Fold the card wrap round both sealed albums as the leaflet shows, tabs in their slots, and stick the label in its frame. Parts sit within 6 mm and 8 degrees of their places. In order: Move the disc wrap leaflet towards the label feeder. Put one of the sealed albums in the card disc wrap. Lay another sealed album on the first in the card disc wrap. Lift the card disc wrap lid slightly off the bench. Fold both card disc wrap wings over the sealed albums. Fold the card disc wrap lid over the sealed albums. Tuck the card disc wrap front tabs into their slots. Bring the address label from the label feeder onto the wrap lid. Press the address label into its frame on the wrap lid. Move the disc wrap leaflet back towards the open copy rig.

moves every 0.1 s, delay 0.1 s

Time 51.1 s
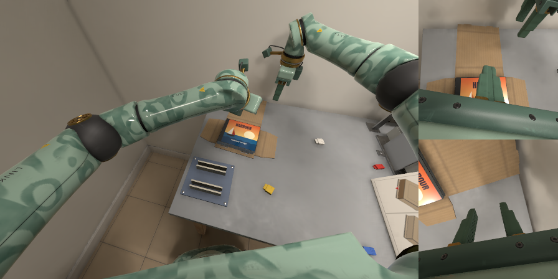C553 R569599379500600500542500591040e593543311 L534595357539570560584499446000e446561296 E491553

R500518499e507517503 L500518499e497520507
R500518499e507516503 L500519499e497520507
R500516499e507515503 L500517499e497519508
R500515499e508515503 L500516499e497517509
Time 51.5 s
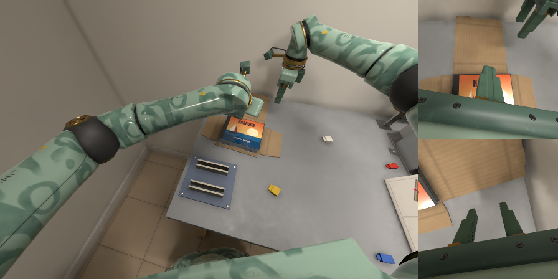C553 R569599375500600500542500591040e597541308 L535595353539570560584499446000e446561295 E491553

R500511499e508513503 L500512499e497515510
L500504499501500500500e498507506
hold
L500497498
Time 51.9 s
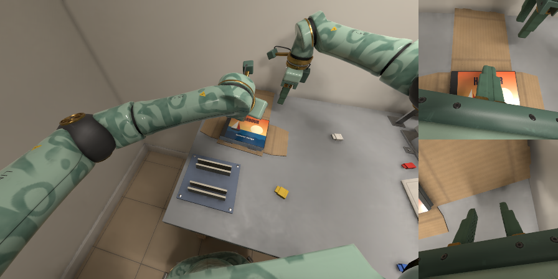C553 R570596370500600500542500591040e601538305 L536592349539570561584500446000e445559294 E491553

hold
R500501500
L500501500
R499511501501499500500 L500509501
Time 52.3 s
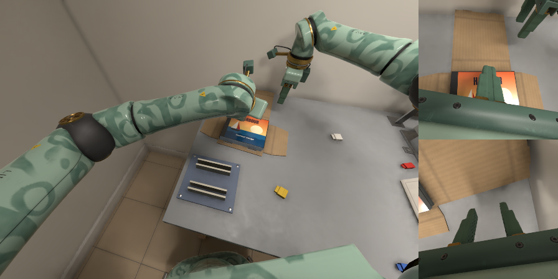C553 R570596371500600500542500591040e601539305 L536591349539569561584500446000e445559294 E491553

R499526503 L501522503
R500528503500499500500 L501525504
R500519501 L500518501
R499511499 L500510499500500500500
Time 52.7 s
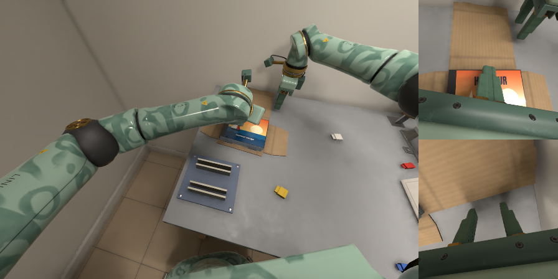C553 R570605372500600500541500591040e599543306 L536599350539570561584500446000e446562293 E491553

R500508499 L500508498
R500509499 L500506500
hold
hold
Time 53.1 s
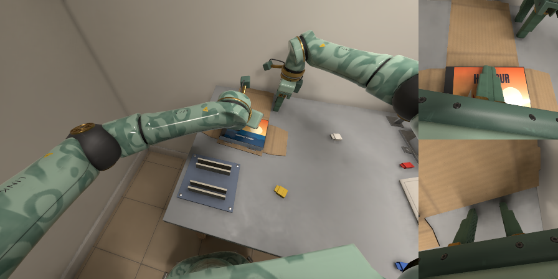C553 R569607373500600501541499591039e599544307 L536602351539569561584500446000e446564293 E491553

R499505501 L500507501
R497501503 L499509501
R496501503 L499512501
R495501503 L499514501
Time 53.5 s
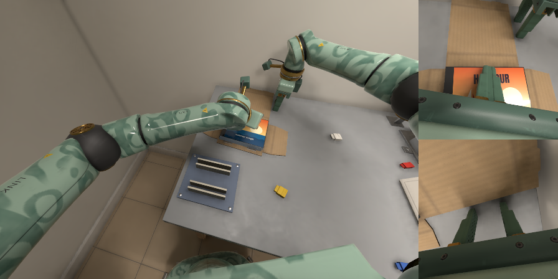C553 R569607373500600500541499591040e598544307 L536602351539568562584500446000e446565293 E491553

R496501502
R496500503499500501500 L499514501
R497499503498500502500
R497498503496500502500
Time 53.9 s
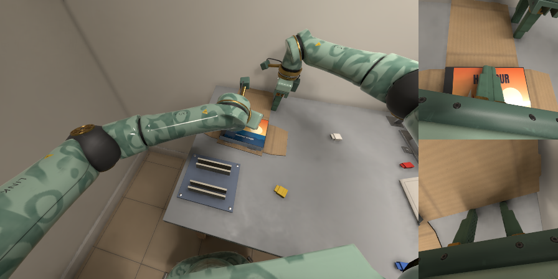C553 R567607374500600499541501591040e597544308 L536602351540567562584500446000e446565293 E491553

R497497503495499503500
R497497503496498503500
R497498503498495501500
R496499503499492501500
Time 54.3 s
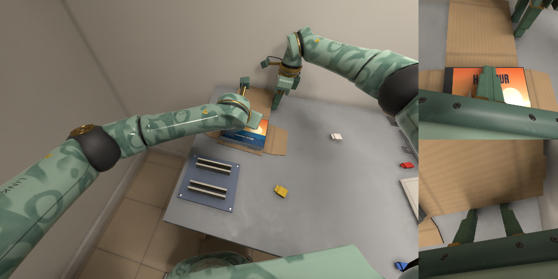C553 R567606374497600493538508592040e593544310 L536602351540567562584500446000e446565293 E491553

R497499503502492507500
R497499503505493514500
R498499502506494517500
R498498501505495518500
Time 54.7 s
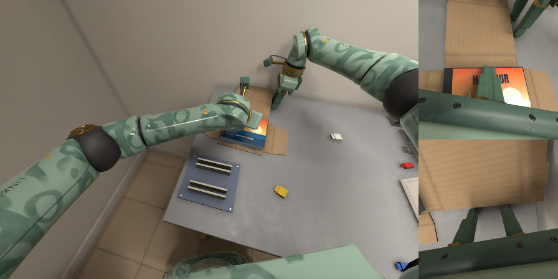C553 R566605375485599497526507596040e596545309 L536602351540567562584500446000e446565293 E491553

R498498501505496518500
R498498501505496518500
R498497501505495517500
R499495501505494516500
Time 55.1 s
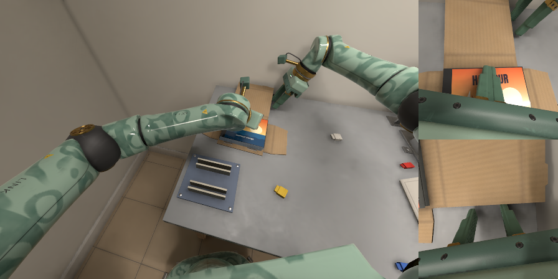C553 R566604375459591502518505598040e604549303 L536602351540567562584500446000e446565293 E491553

R499493500505493515500
R499492500505493514500
R495490498504500512500
R492488497503508510500
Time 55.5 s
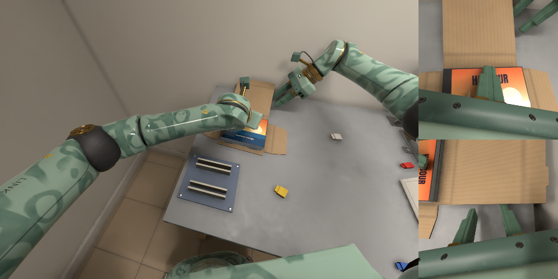C553 R566601374439579505508500600040e607552301 L536602351540567562584500446000e446565293 E491553

R491487495502511510500
R491486495502512510500
R491485493502512509500
R491483491501510509500
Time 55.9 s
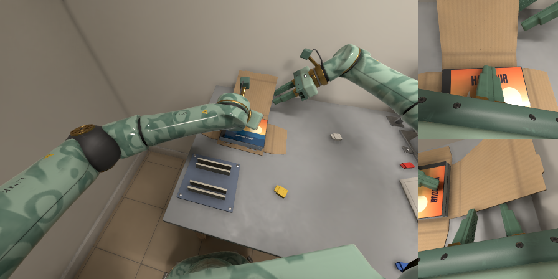C553 R563595372430569519525499597040e616555292 L536602351540567562584500446000e446565293 E491553

R490479486500506506500
R490477481
R490479477
R491484479
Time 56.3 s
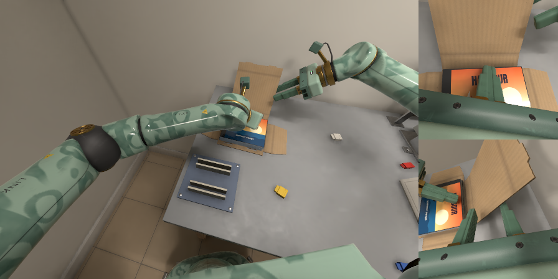C553 R559585365428564526533500594040e624553284 L536602351540567562584500446000e446565293 E491553

R498498496
R505511515500499500500
R510518522
R513519521
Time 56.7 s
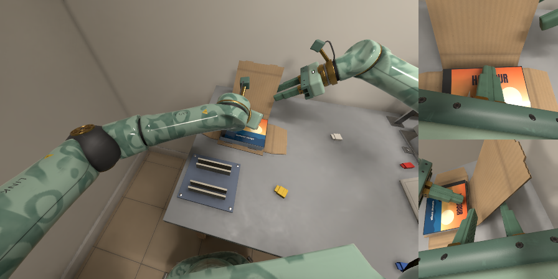C553 R559585365427564525532500595040e625553282 L536602351540567562584500446000e446565293 E491553

R517513515
R519506509
R512503504
R504502502
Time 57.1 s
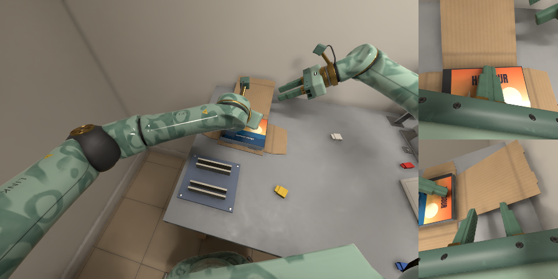C553 R566589370427564525532500595040e622554286 L536602351540567562584500446000e446565293 E491553

hold
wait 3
R500502502
R501502503
hold
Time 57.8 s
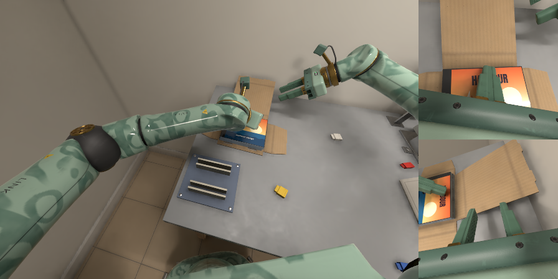C553 R566590370427564525532500595040e622555286 L536602351540567562584500446000e446565293 E491553

hold
hold
R506502490498500494496 L498505501
R511502479495501488493 L497495500496500502510
R511502474494501486500 L491482499492499504500
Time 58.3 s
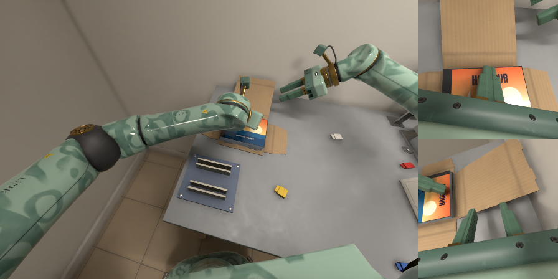C553 R567590368430567524532499595039e623553284 L536602350539568562584500446000e446565293 E491553

R508502472495501485497 L482470497488498506517
R505504469494501484500 L476473496485498506500
R503506468494501484496 L472482496483498507508
R501508468494501485500 L468490495483498507500
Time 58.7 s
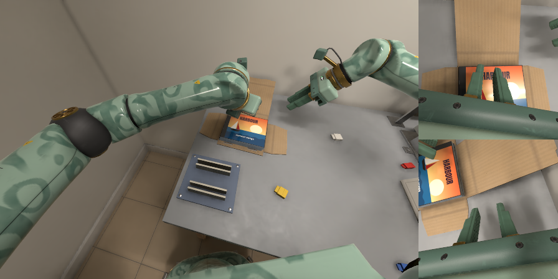C553 R571591356447583519534500594030e628548278 L529592350533580551586497448017e443555296 E491553

R500509468494501485497 L467495495483498507508
R499510468494500485500 L466502496483498507500
R499511470493500485497 L467509495483498507508
R499513472493501484500 L468518495483497507500
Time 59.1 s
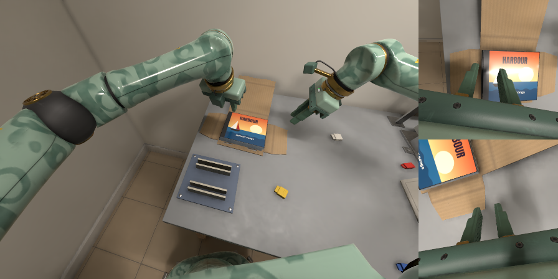C553 R571595342469594513536499593023e630545275 L515590348523593529588493452033e439548297 E491553

R498513475494501484496 L470524496483497507508
R499515478494501485500 L475531496483498507500
R500514482494501486500 L481534496484498507500
R500509490496500491500 L489522497491498505500
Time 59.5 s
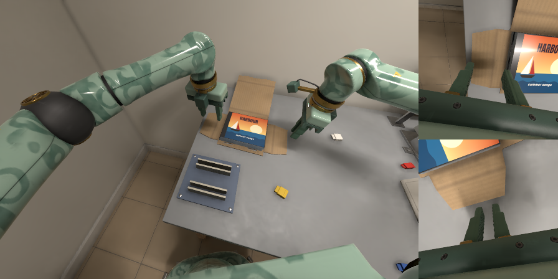C553 R571602331492600504538500593016e628546279 L502600345513599504590490458049e440549297 E491553

L497507498
L499500499500500500500
hold
L500500500
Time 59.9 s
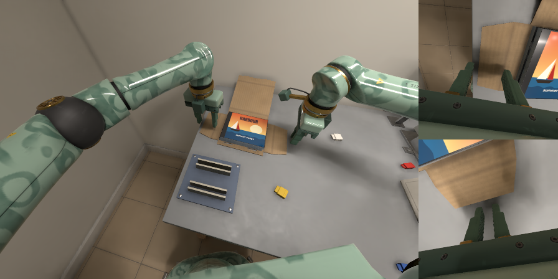C553 R571604328500600500538500593016e626547281 L499606345509600496591490460049e442551297 E491553

hold
hold
R500499498
R500498497
hold
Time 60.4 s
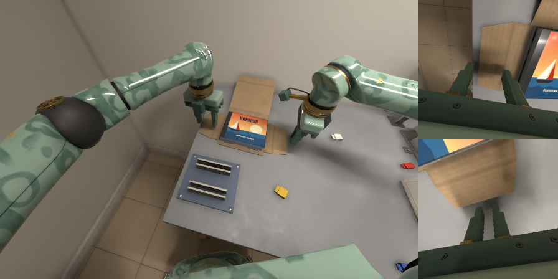C553 R571604328500600500538500593016e626546281 L499606345509600496591490460049e442551296 E491553

hold
R501505500 L501503499
R502509499 L502506499
R501510499500501500500 L502507499
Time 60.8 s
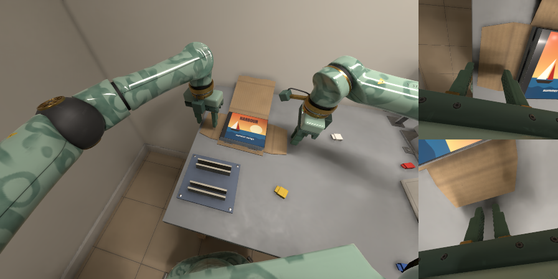C553 R571604328500600500538500593016e627547281 L499607345509600496591490460049e442552296 E491553

R500508500 L501506500
L500504500
hold
hold
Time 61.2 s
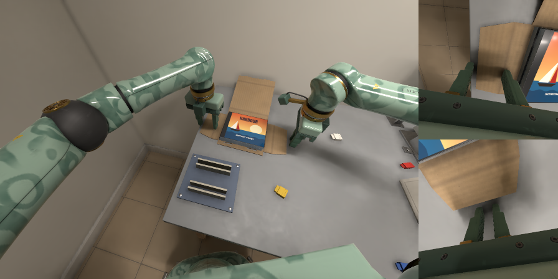C553 R571607328500600501538499592016e627548281 L500609345509600496591491460049e443553297 E491553

R497502501 L501502500
R494501502 L502502499
R492501502 L504501499
R492501502 L506501498
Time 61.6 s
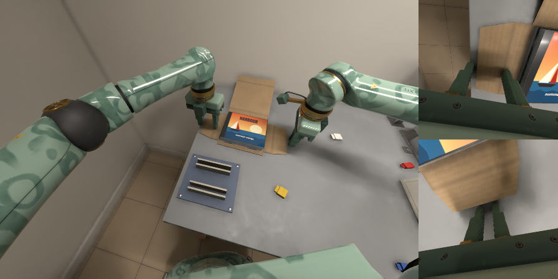C553 R570607328500600500539500592016e626548282 L500609345508600496591491460050e443553296 E491553

R494501502 L506501498500501499500
R496501502 L506502498
hold
hold
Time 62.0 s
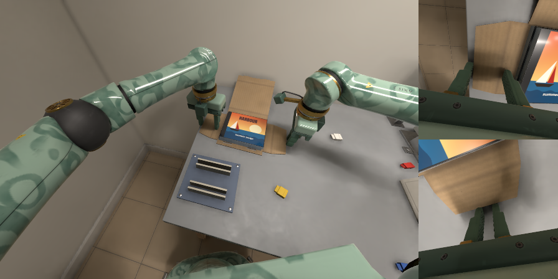C553 R569607329501600500539500592016e625548284 L501609344507600497591493460051e444553297 E491553

R496499502497499502500 L505499498506500494500
R495497502494499504500 L504497498513499490500
R495497502494500504500 L504497498515499488500
R496496501494500504500 L505496497515499488500
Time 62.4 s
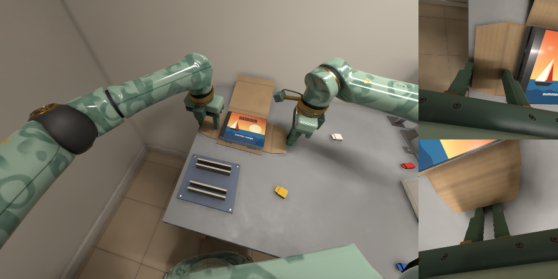C553 R568606329499600494538507592016e624548284 L501608344514598510591491460051e437554295 E491553

R497496500493499505500 L505496496515499488500
R496497501493499505500 L505495497515499488500
R496497501495499505500 L505496497511498490500
R496497501497499506500 L505498497508498491500
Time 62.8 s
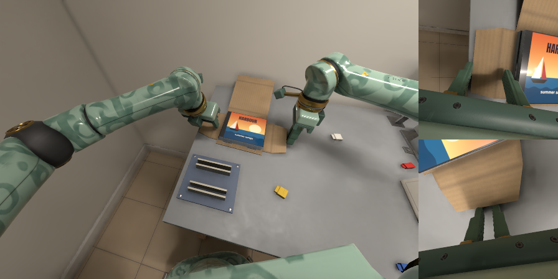C553 R568605329494598483536518591016e623548286 L501607345527590533591487460051e424561292 E491553

R496498501498499506500 L506498497507498492500
R496498501499498506500 L506497497507497493500
R496497501501495509500 L507496498504494494500
R496496502504492512500 L508495498501493495500
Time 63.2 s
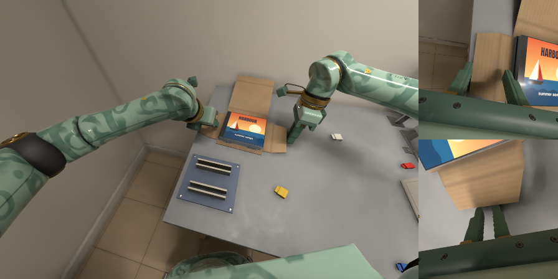C553 R568605329487597480532523592016e623548286 L501606345531584545592484465052e419565289 E491553

R495496501509494511500 L508494497499496495500
R494495501514498508500 L508493496499500495507
R492495500516501504500 L509492496499501495500
R492495500515503501500 L509491496498501495500
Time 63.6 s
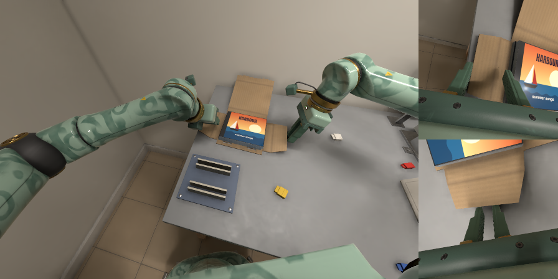C553 R568603330477597494524512596016e627548279 L501604345531582547594481470052e419566289 E491553

R491493501510505501500 L510491495498502495500
R490492501505505501500 L510491495
R492490502502504501500 L507489498500500498500
R491487503 L509487497
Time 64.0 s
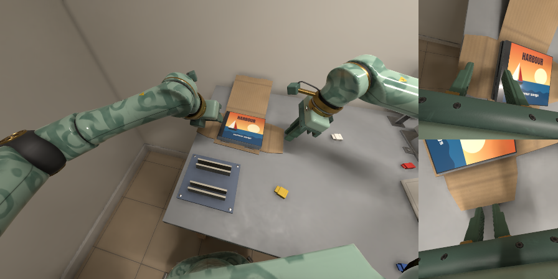C553 R565600330477597508531500595016e630547275 L505599344536582545592476469049e419564289 E491553

R489486503500500500500 L511486495
R486486505 L513486494500500500506
R484488505 L517487493502501499500
R484491505e491497514 L518490493505502499500
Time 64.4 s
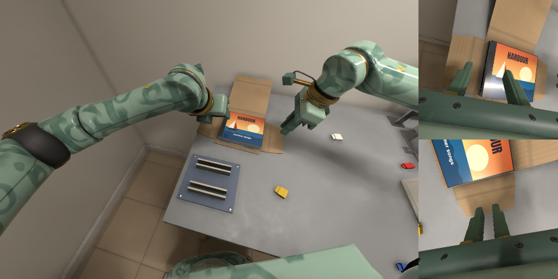C553 R559594332477597508532500595016e627547280 L510594342537581546592475470055e423561291 E491553

R490495503501500500500 L512494494504502499500
hold
hold
R500499499 L500499500
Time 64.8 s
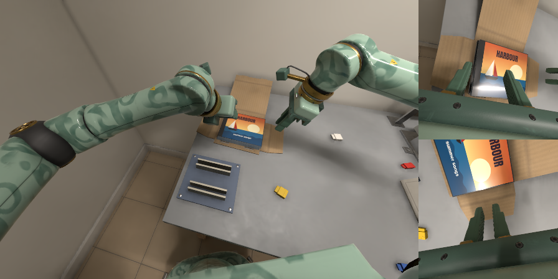C553 R556592333477597509532499595016e625546283 L514592340539579548591476467055e425561292 E491553

hold
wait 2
R513502496498501496500 L485502505499500499500
R525505492497502492500 L471505510498499498496
R524508491496503490500 L466509511497499497500
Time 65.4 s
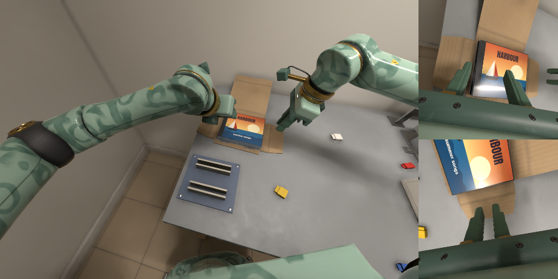C553 R558593332479598508532499595016e625545283 L512592341539579548591475467055e423561291 E491553

R519513493496503490500 L468512511497499497500
R515521495496503490500 L472518510497499497500
R510525496496502490500 L479523508496499497500
R505521498498501494500 L490522504
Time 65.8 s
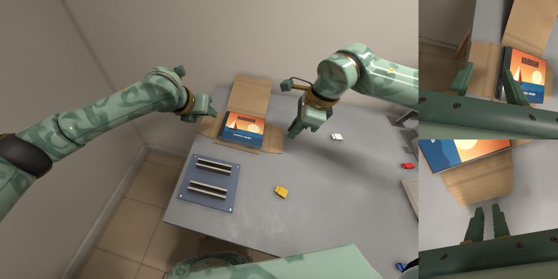C553 R567599330494600502536500593016e626545282 L498598346542579545590469469051e413565286 E491553

R501515499 L500519500499500500497
R500510499 L504515498
R500507499 L503512498
R500504499 L501506499
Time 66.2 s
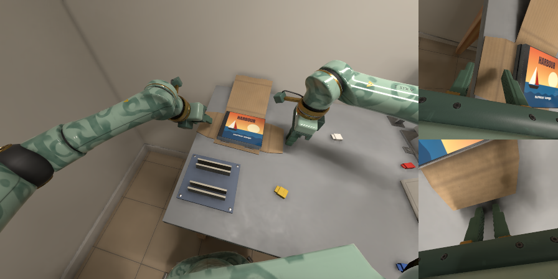C553 R568607329499600501537500593016e625548283 L496607347543580543590467471048e412569284 E491553

hold
L501500500
hold
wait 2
R497503500 L501502501
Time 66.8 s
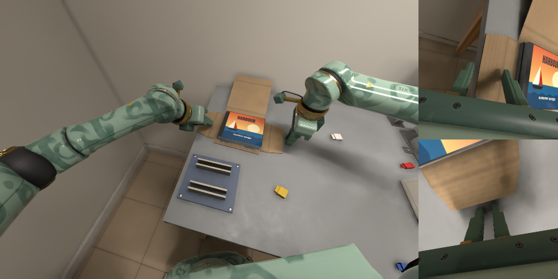C553 R568607329500600501537499593015e625548283 L497609347543580543590467471048e413570284 E491553

R493501501 L502504501
R491501502500500500500 L502503500
R491501503 L502501500
R491501502 L502500499
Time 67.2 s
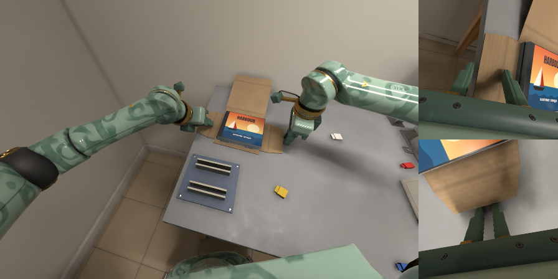C553 R566607330500600501538499593016e624548285 L497610347543580543590468471048e413571284 E491553

R492501502 L502499499
R493501502
R493501502
hold
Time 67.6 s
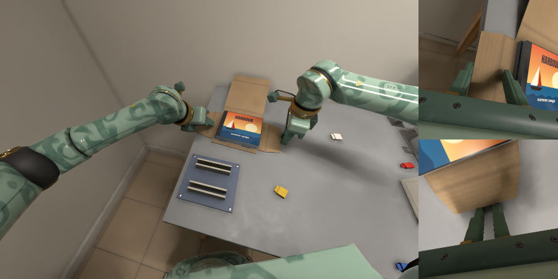C553 R564607330501600500538499592016e622548287 L497610347542580543590468471050e414571284 E491553

hold
L504500498
hold
R495501501500500502500 L504499498
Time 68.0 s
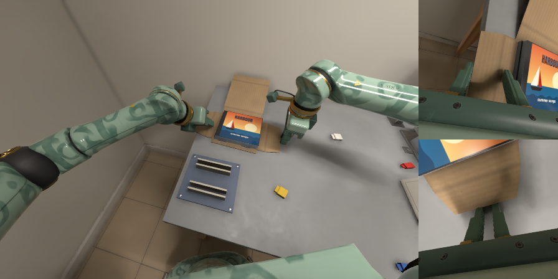C553 R564607330501600500538499593015e622549287 L497610347542580543590469471050e414571284 E491553

R496500501497500503500 L504497498500501499500
R496498501494500504500 L504496498501501500500
R496497501493500504500 L504496498501501501500
R495497501493499504500 L504496498500501501500
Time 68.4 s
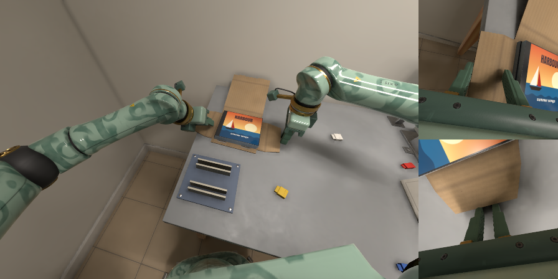C553 R564606330499600494538506592016e621548288 L497609347540580544591470471050e414570284 E491553

R496497501493499504500 L504495498500501501500
R496496501494499505500 L505496497500501501500
R496496501495498508500 L505496497501501501500
R496496501496497510500 L506496497501501501500
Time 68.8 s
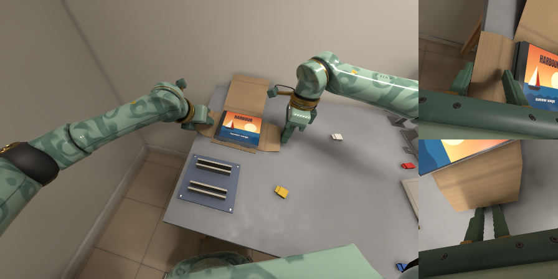C553 R564606330494598483536518592016e620548290 L497608347538581545592474471050e414569285 E491553

R496496501499494512500 L506496497500501501500
R496496502503492513500 L506496497
R495495502509494511500 L506495497500501500500
R494495501514498508500 L506494497
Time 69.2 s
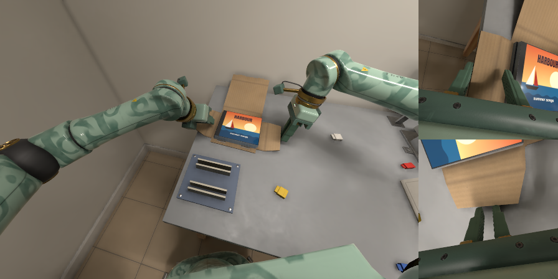C553 R563604331480596482524522594016e622549287 L497606347535582546593476471051e415567286 E491553

R494494500516501504500 L507493496
R493494500515503501500 L508492496
R492492501510505500500 L508492496
R491491501505506501500 L508492496
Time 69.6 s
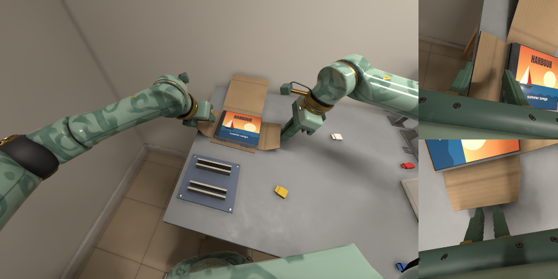C553 R562602331477597504527502596016e627548280 L498602347535582546593477471050e416566287 E491553

R489489502 L510490496
R487488504 L512488495
R486487505 L514487494
R484486505501500500500 L516486494500501499506
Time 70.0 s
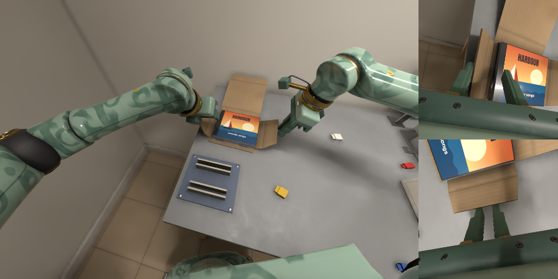C553 R558598332477597507531500595016e626548281 L502598345535582546593477470049e417563289 E491553

R482486505 L519487493502502498500
R483489505 L519489492505502498500
R489494503 L512493494
L505497497501501499500
